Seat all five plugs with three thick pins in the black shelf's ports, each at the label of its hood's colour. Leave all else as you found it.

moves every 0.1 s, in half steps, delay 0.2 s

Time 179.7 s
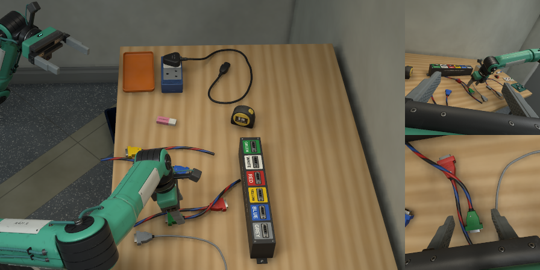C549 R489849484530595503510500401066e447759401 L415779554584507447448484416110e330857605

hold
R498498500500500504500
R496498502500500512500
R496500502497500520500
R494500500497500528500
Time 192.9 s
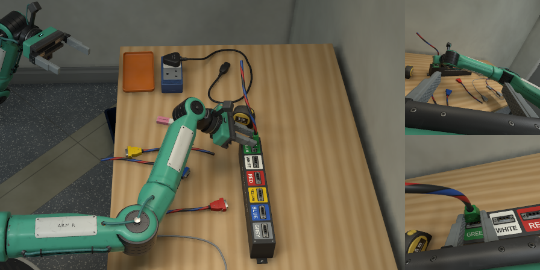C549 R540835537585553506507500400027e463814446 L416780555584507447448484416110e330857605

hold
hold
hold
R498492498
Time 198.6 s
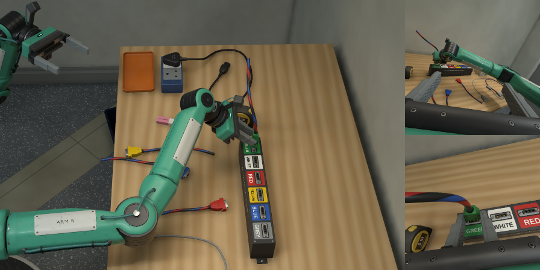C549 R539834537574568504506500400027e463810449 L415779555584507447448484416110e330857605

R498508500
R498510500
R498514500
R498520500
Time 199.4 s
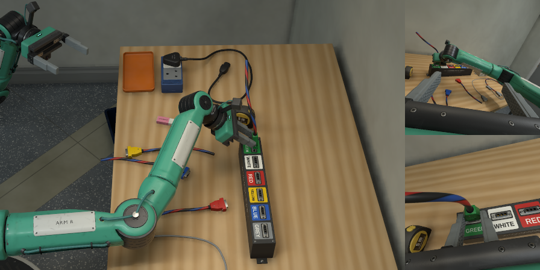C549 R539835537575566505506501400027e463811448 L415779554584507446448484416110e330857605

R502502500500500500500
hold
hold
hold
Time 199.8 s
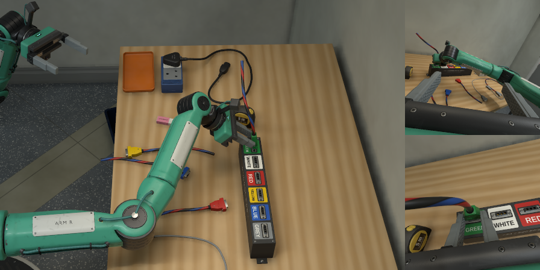C549 R538836537576564505506501400027e463812448 L415779555584507447448484416110e330857605

R496500498
hold
hold
hold
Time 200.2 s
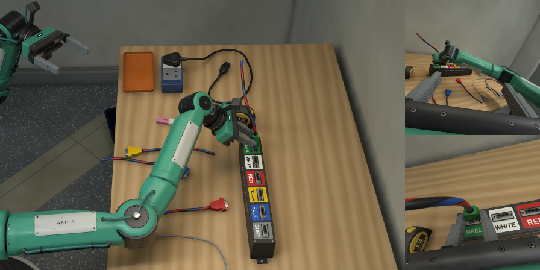C549 R539836537576565505506501400027e463811448 L415779555584507447448484416110e330857605

hold
hold
hold
R496494498
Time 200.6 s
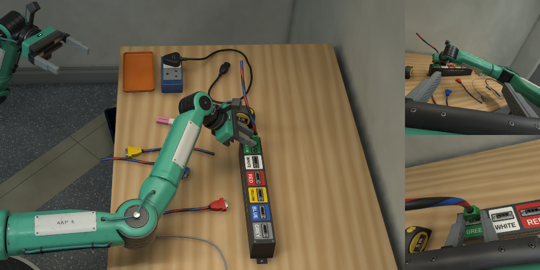C549 R539836537576565505506501400027e463811448 L415779555584507447448484416110e330857605

R496490498500500502500
R494488496500500506500
R492490496500500508500
R492498498498500506500
R496504500
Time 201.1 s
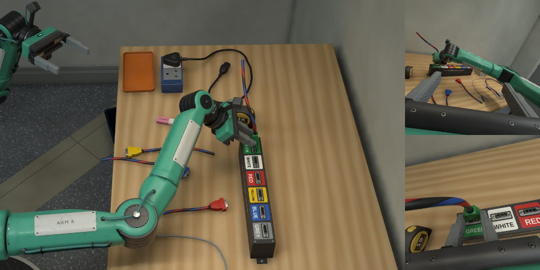C549 R539835537574567505506501400027e463811448 L415779555584507446448484416110e330857605

hold
hold
hold
R498498500502500502500
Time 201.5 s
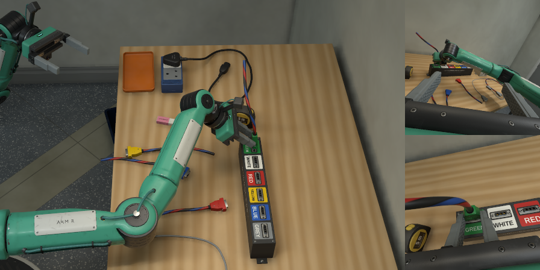C549 R539835537573568504506500400027e463810449 L415779555584507447448484416110e330857605

hold
R498500500
R498500500
R498502500
R498504500
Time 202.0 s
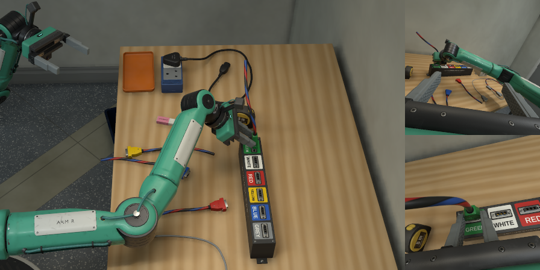C549 R539836537572569505506501400027e463810449 L415779555584507447448484416110e330857605

R498508500
R498510500
hold
hold
R498508500
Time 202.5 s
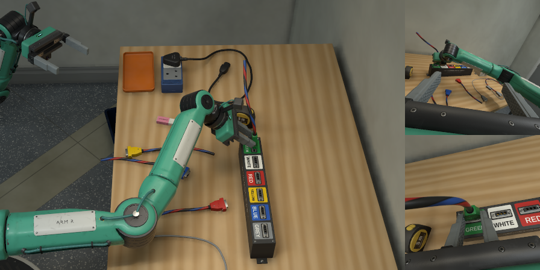C549 R539836537573568505506501400027e463811449 L415779555584507447448484416110e330857605

hold
R496506500
hold
R494508500
hold
R496510500
R496512498
R496514498
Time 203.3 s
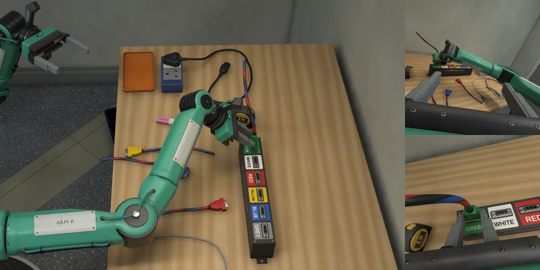C549 R538836537573568505506501400028e463811449 L415779555584507447448484416110e330857605

R498514498
R498514498
hold
hold
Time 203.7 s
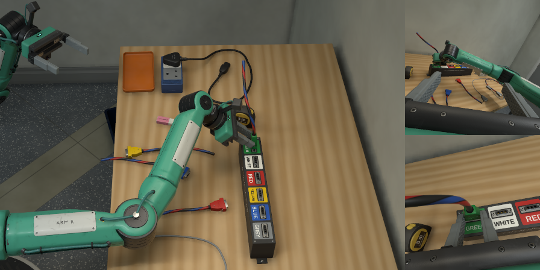C549 R538836537573568505506501400027e463811448 L415779555584507447448484416110e330857605

hold
R498516498
R498520498
R498524498
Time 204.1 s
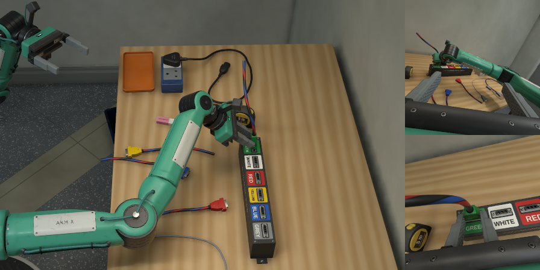C549 R538836537573568505506501400027e463811448 L415779555584507447448484416110e330857605

R498528498
R498532498
R500536498
R502540498
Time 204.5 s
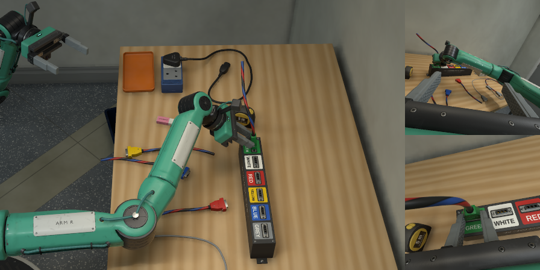C549 R538837537574567505506501400027e463812448 L415779555584507446448484416110e330857605

R502502500500500500500
hold
hold
hold
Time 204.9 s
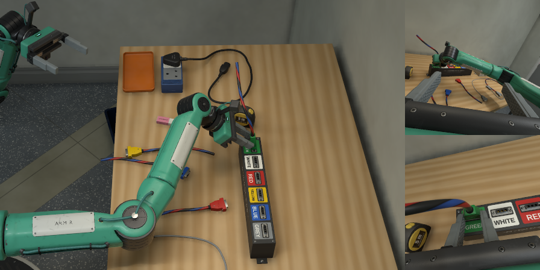C549 R538837537575566505506501400028e463812448 L415779555584507447448484416110e330857605

hold
hold
hold
hold
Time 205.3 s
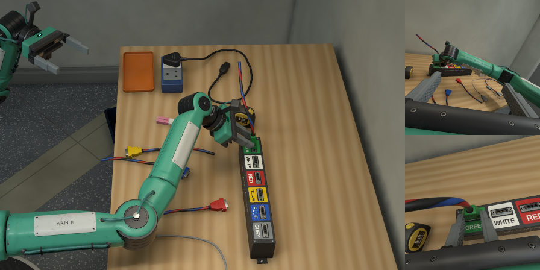C549 R538837537574567505506501400027e463811448 L415779555584507447448484416110e330857605

hold
R498498500500500500500
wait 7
R498496500500500500510
R498498500500500500506
hold
